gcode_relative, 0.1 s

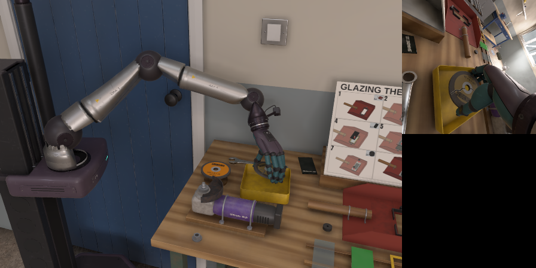R 716 -17 61, -15 -14 -98, 65 -76 0, 90, tips 15 -7 124, 21 100 125, 4 96 126, -12 94 121, -28 95 107. Base. Camera 577 -1032 735, -6 88 -47, 100 6 -2

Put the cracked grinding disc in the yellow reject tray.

G91 G1 X-0.1 Y0.0 Z-9.1 A0.0 B0.0 C0.0 S74.4
